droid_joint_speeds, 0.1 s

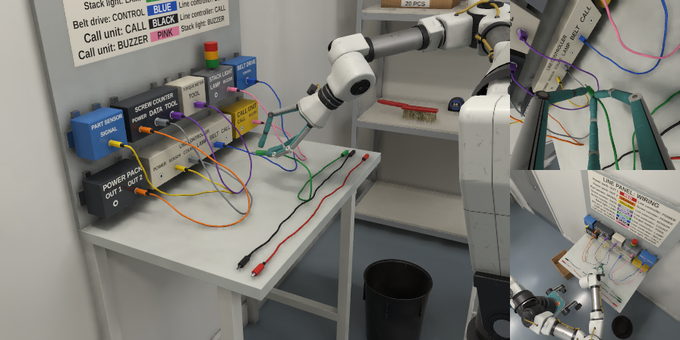R joints 122 70 -117 121 -118 47 49, 622 -225 98, 69 19 -70, -68 -18 -71, 13, tips 0 -25 199, 7 1 196, -7 1 196. Torso joints 248. Base. Camera -56 759 584, 54 -73 -41, -81 -58 -4

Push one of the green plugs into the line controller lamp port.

[-0.15, -0.55, -0.05, -0.58, -0.21, -0.10, 0.50, 0.94, 0.000, 0.000, 0.000, 0.000, 0.000, 0.000, 0.000, 0.000, 0.000, 0.000, 0.000, 0.000, 0.00]
